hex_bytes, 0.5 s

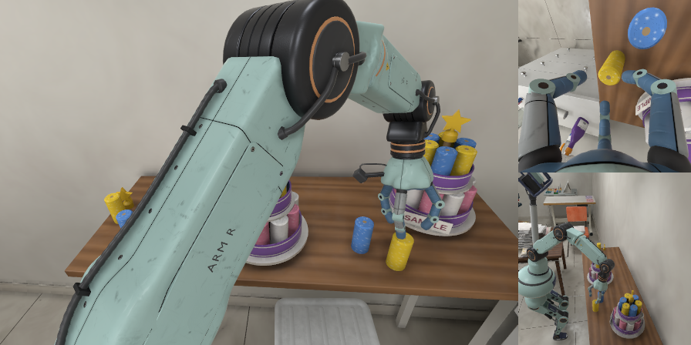R 281 432 429, 6 96 -29, 61 19 77, 59, tips 0 -38 146, 32 19 146, -32 19 146. Base. Camera 559, -4 55 84, 100 7 0

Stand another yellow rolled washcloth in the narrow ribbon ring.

85782E97D8008008009B88007EC8007F08008018017FC80D800800800
